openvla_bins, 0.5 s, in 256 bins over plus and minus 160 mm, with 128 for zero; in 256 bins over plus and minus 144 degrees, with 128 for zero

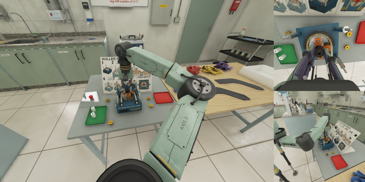R -62 -14 607, 0 77 64, 100 -4 4, 27. Base. Camera 1311, 0 -76 -65

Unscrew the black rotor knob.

128 128 128 128 127 127 90 128 128 128
